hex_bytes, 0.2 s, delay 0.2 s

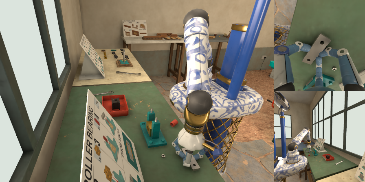R 195 508 431, 1 100 0, -97 1 -22, 21, tips 0 -33 132, 3 6 132, -14 6 129. Base. Camera 508, 1 46 89, 100 -2 0

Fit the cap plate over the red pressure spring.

800800807800800800D598007E681381781F8077F2811801800800800
